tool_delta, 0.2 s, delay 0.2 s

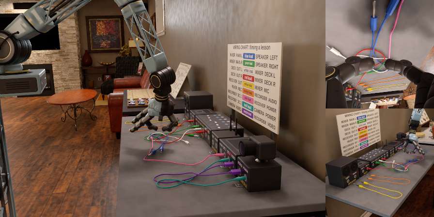R -26 376 1348, -8 90 42, -99 -10 4, 17, tips 0 -22 158, 30 123 158, 0 19 160, -30 125 157. Camera 469, -1 20 98, 100 3 0

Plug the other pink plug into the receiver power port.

R484534557490502484499t500500500i500502499m500500500r500500500
